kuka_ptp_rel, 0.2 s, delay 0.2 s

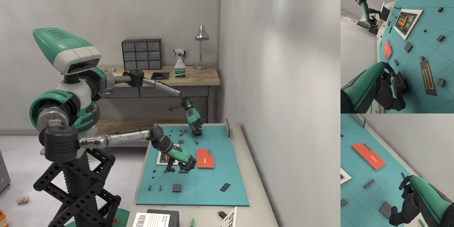R joints 109 65 -114 109 65 -48 46, 542 -242 83, 0 0 -100, 98 18 0, 33, tips 15 14 109, 15 80 110, 6 44 74, -10 40 66, -22 39 59. L joints 86 50 -96 75 121 -42 -89, 622 209 28, 43 2 -90, -3 100 0, 28, tips 16 -18 107, 16 -77 108, 6 -44 64, -10 -41 57, -22 -41 51. Torso joints 261. Base. Camera 583 -1165 752, -8 91 -40, 100 6 -4

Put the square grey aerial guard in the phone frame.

R: PTP_REL {A1 0.02, A2 -0.05, A3 0.02, A4 -0.07, A5 0.07, A6 -0.02, A7 -0.05}
R: GRIP(33.3)
L: PTP_REL {A1 6.95, A2 0.46, A3 -8.95, A4 7.36, A5 -12.26, A6 6.52, A7 21.53}
L: GRIP(13.5)
L: SET_little({little_x -0.4, little_y -1.0, little_z -0.6})
